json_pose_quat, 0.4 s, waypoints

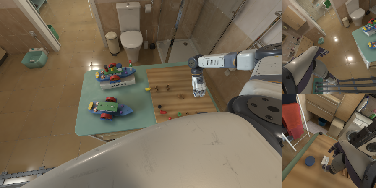R 314 -553 63, -7 -25 -97, -96 27 0, 32, tips 15 14 124, 15 79 125, 6 44 74, -10 40 66, -21 39 60. L 338 506 532, 0 0 -100, -100 0 0, 96, tips 15 12 123, 21 -106 124, 4 -106 125, -13 -107 122, -28 -104 102. Base. Head -23 60. Camera 112 -26 707, 46 -19 -87, -39 -92 0
{"right": {"position": [0.314, -0.553, 0.063], "rotation": [0.104, 0.598, -0.791, 0.079], "gripper": 0.032, "thumb": [0.015, 0.014, 0.124], "index": [0.015, 0.079, 0.125], "middle": [0.006, 0.044, 0.074], "ring": [-0.010, 0.040, 0.066], "little": [-0.021, 0.039, 0.060]}, "left": {"position": [0.338, 0.506, 0.532], "rotation": [0.000, 0.707, -0.707, 0.000], "gripper": 0.096, "thumb": [0.015, 0.012, 0.123], "index": [0.021, -0.106, 0.124], "middle": [0.004, -0.106, 0.125], "ring": [-0.013, -0.107, 0.122], "little": [-0.028, -0.104, 0.102]}, "base": [0.000, 0.000, 0.000], "head": [-0.401, 1.048]}

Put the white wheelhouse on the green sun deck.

{"right": {"position": [0.314, -0.552, 0.038], "rotation": [0.108, 0.599, -0.789, 0.083], "index": [0.015, 0.080, 0.125], "middle": [0.006, 0.043, 0.074], "ring": [-0.010, 0.040, 0.067]}, "head": [-0.399, 1.048]}
